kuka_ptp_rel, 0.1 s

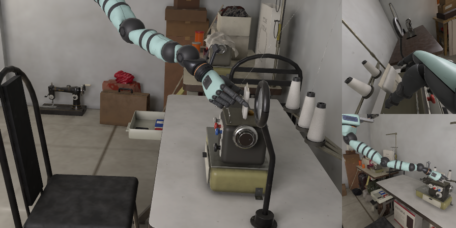R joints 49 51 39 -2 -26 74, 595 -612 363, 86 -7 -50, -12 -99 -7, 68, tips 15 -12 123, 25 98 127, 5 43 74, -11 40 66, -27 38 59. Torso joints 329. Base. Camera 409 -1767 742, -2 94 -35, 100 4 4

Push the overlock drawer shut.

PTP_REL {A1 0.30, A2 -1.29, A3 3.18, A4 -0.36, A5 -1.88, A6 0.13}
GRIP(68.3)
